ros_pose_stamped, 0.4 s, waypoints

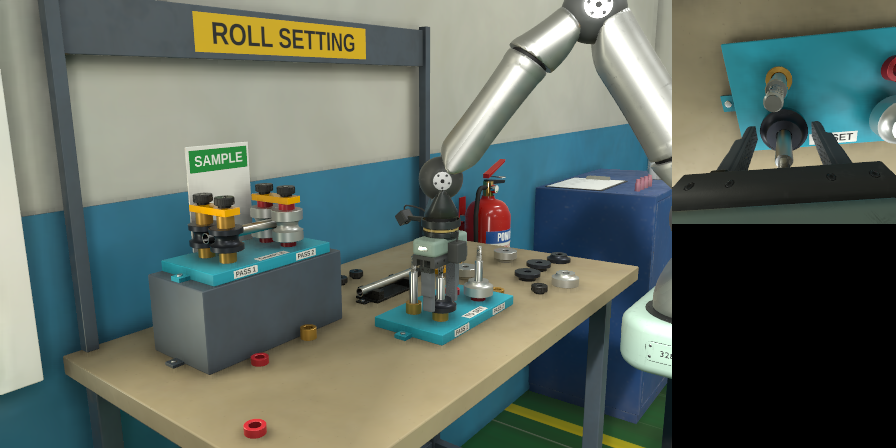R 237 -379 909, 0 0 -100, -100 0 0, 66. Base. Camera 1135 193 1272, -72 -66 -20, -67 74 -3
pose: {position: {x: 0.2367, y: -0.3793, z: 0.9087}, orientation: {x: -0.708, y: 0.706, z: 0.001, w: 0.000}}
gripper: {position: 0.0657}
base: {forward: 0.0000, left: 0.0000, turn_left: 0.000}

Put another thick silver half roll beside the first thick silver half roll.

pose: {position: {x: 0.2227, y: -0.3765, z: 0.9965}, orientation: {x: -0.708, y: 0.706, z: 0.001, w: 0.000}}
base: {forward: -0.0001, left: 0.0000, turn_left: 0.000}
